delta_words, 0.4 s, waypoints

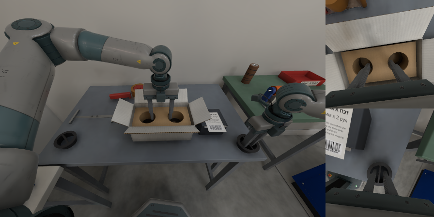R 379 476 266, 0 100 0, 98 0 18, 26. L -8 406 365, 0 100 0, 100 0 2, 73. Base. Camera 503, 0 70 71, 100 0 0

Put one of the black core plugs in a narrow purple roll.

R up 1 close 26 L left 10 up 52 near 1 ccw 2 B500500500
